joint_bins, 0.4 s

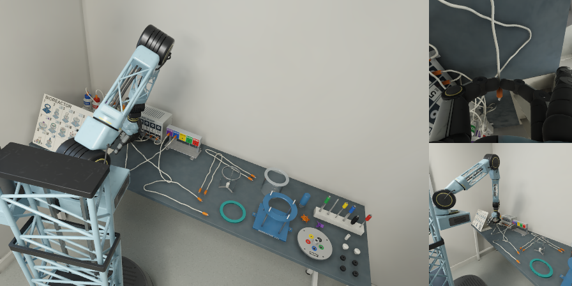R joints 21 48 28 120 -44 18 -108, 621 62 919, 5 13 -99, -86 52 3, 0, tips 0 -13 157, 30 116 164, 0 8 160, -30 115 164. Torso joints 649. Base. Camera -588 -432 2015, 78 1 -62, 15 -97 17

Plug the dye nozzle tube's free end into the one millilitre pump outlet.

133 130 133 108 173 130 177 0 128 130 127 128 127 129 128 126 127 128 126 129 128 128 128 128
